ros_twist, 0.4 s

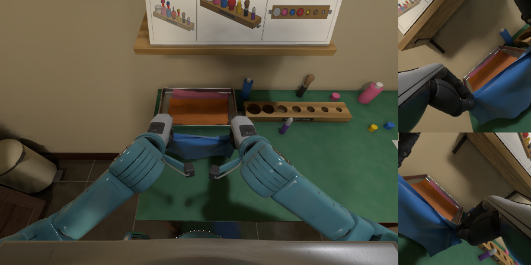R 402 -98 908, 28 0 -96, 96 -1 28, 0, tips 15 42 123, 22 47 124, 8 51 125. L 409 88 907, 27 0 -96, -96 1 -27, 0, tips 15 -35 124, 21 -48 125, 8 -48 124. Base. Head 0 57. Camera 133 2 1361, 54 0 -84, 0 -100 0

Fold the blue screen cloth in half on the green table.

right_twist: {linear: {x: 0.001, y: 0.000, z: 0.000}, angular: {x: 0.00, y: 0.00, z: 0.00}}
right_gripper: {position: 0.000}
right_thumb: {thumb_x: 0.000, thumb_y: 0.000, thumb_z: 0.000}
right_index: {index_x: 0.000, index_y: 0.000, index_z: 0.000}
right_middle: {middle_x: 0.000, middle_y: 0.000, middle_z: 0.000}
left_twist: {linear: {x: 0.000, y: 0.000, z: 0.000}, angular: {x: 0.00, y: 0.00, z: 0.00}}
left_gripper: {position: 0.000}
left_thumb: {thumb_x: 0.000, thumb_y: 0.000, thumb_z: 0.000}
left_index: {index_x: 0.000, index_y: 0.000, index_z: 0.000}
left_middle: {middle_x: 0.000, middle_y: 0.000, middle_z: 0.000}
cmd_vel: {linear: {x: 0.003, y: 0.019}, angular: {z: 0.000}}
head: {pan: 0.00, tilt: 0.00}
